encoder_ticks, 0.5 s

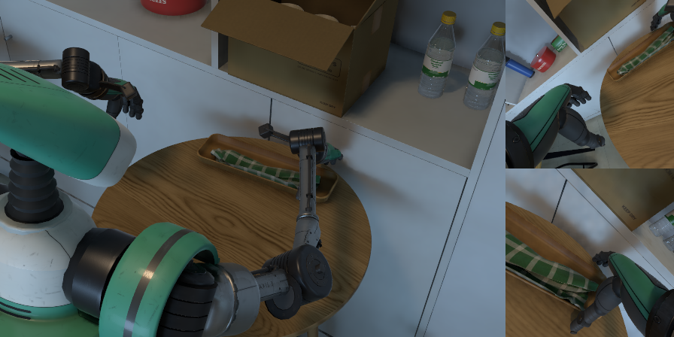R joints 62 22 -40 65 29 -65 25, 709 -189 808, 1 1 -100, 100 0 1, 96, tips 15 -24 116, 21 115 118, 4 116 120, -12 119 115, -28 116 93. L joints 113 61 -97 123 65 -73 65, 511 177 965, 0 0 -100, -100 1 0, 80, tips 15 1 125, 21 -94 126, 4 -94 126, -13 -95 122, -28 -96 107. Torso joints 205. Base. Camera -417 -536 1862, 69 30 -66, 43 -90 3
2755,2299,1590,2786,2382,1307,2333,96,15,-24,116,21,115,118,4,116,120,-12,119,115,-28,116,93,3335,2747,945,3444,2783,1213,2791,80,15,1,125,21,-94,126,4,-94,126,-13,-95,122,-28,-96,107,205,0,0,2048

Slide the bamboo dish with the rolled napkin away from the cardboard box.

2750,2297,1589,2781,2378,1317,2334,96,15,-18,120,21,107,123,4,110,123,-12,110,120,-28,107,100,3335,2747,944,3444,2783,1214,2791,80,15,1,125,21,-94,126,4,-94,126,-13,-95,122,-27,-96,107,205,0,0,2048
